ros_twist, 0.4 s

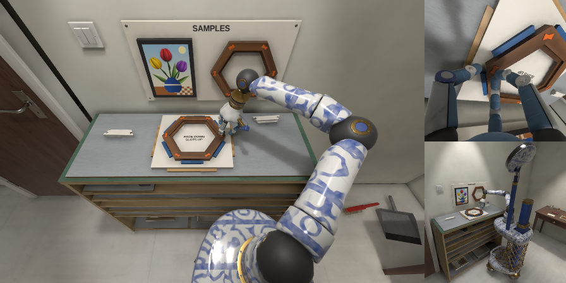R 537 105 79, 0 28 -96, 0 96 28, 18, tips 0 -36 147, 7 4 146, -7 4 146. Base. Head 0 52. Camera 16 151 662, 62 0 -78, 0 -100 0

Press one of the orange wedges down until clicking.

twist: {linear: {x: 0.000, y: 0.000, z: -0.037}, angular: {x: 0.00, y: 0.00, z: 0.02}}
gripper: {position: 0.018}
thumb: {thumb_x: 0.000, thumb_y: -0.005, thumb_z: 0.000}
index: {index_x: 0.000, index_y: 0.000, index_z: 0.000}
middle: {middle_x: 0.000, middle_y: 0.000, middle_z: 0.000}
cmd_vel: {linear: {x: 0.000, y: 0.000}, angular: {z: 0.000}}
head: {pan: 0.00, tilt: 0.00}
